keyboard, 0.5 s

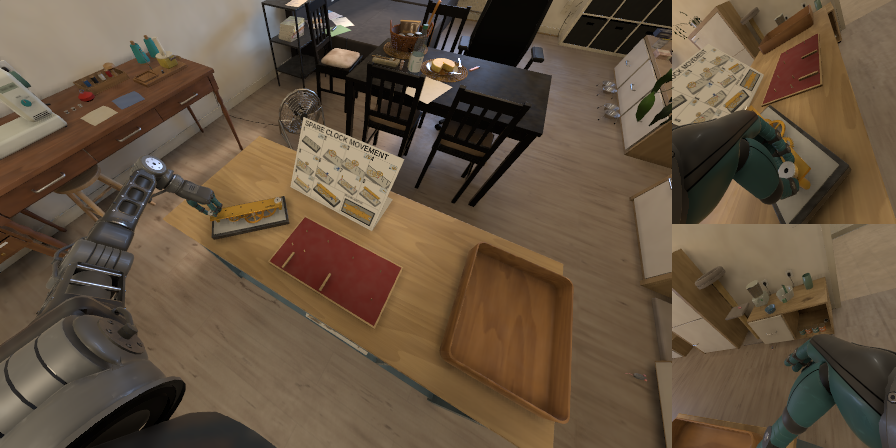R 503 495 -317, 26 57 78, 83 29 -49, 96, tips 15 -12 123, 21 106 124, 4 106 125, -13 107 122. L -469 695 477, 0 100 0, -100 0 4, 18, tips 17 -29 124, 25 -61 126, 6 -61 125, -10 -43 55. Base. Head 36 59. Camera 787, 0 85 52, 100 0 0

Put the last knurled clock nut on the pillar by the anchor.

L> d1 r1 q6 x15 thumb -1 13 5 index 3 -7 3 middle 0 -4 2
